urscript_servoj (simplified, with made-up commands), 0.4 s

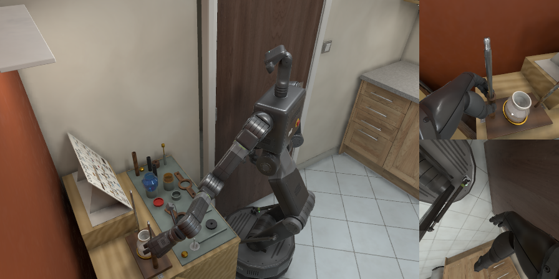R joints -15 8 -30 100 -16 -115 21, 92 -196 717, -81 -41 -42, 54 -26 -80, 96, tips 15 -12 123, 21 106 124, 4 106 125, -13 107 122, -28 104 102. L joints 25 39 98 75 14 -89 -19, 172 791 959, 51 -17 -84, -32 -95 -1, 20, tips 14 -29 125, 23 -64 126, 6 -63 125, -10 -43 56, -22 -41 51. Torso joints 382. Base. Camera -423 1314 2055, 42 -68 -59, -85 -53 0
right: servoj([-0.2584, 0.1447, -0.5280, 1.7480, -0.2779, -2.0104, 0.3625])
right: rq_move(0)
right: set_thumb([0.015, -0.012, 0.123])
right: set_index([0.021, 0.106, 0.124])
right: set_middle([0.004, 0.106, 0.125])
right: set_ring([-0.013, 0.107, 0.122])
right: set_little([-0.028, 0.104, 0.102])
left: servoj([0.4323, 0.6772, 1.7184, 1.3082, 0.2403, -1.5519, -0.3279])
left: rq_move(202)
left: set_thumb([0.014, -0.029, 0.125])
left: set_index([0.023, -0.064, 0.126])
left: set_middle([0.006, -0.063, 0.125])
left: set_ring([-0.010, -0.043, 0.056])
left: set_little([-0.022, -0.041, 0.051])
set_torso([0.382])
set_base([0.000, 0.000, 0.0000])

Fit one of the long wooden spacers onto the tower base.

right: servoj([-0.2598, 0.1451, -0.5281, 1.7494, -0.2779, -2.0100, 0.3629])
left: servoj([0.4337, 0.7176, 1.7063, 1.3305, 0.2378, -1.6098, -0.3021])
left: rq_move(141)
left: set_thumb([0.015, -0.018, 0.124])
left: set_index([0.023, -0.076, 0.126])
left: set_middle([0.006, -0.076, 0.125])
left: set_ring([-0.010, -0.041, 0.062])
left: set_little([-0.021, -0.040, 0.055])
set_base([0.000, 0.000, 0.0004])
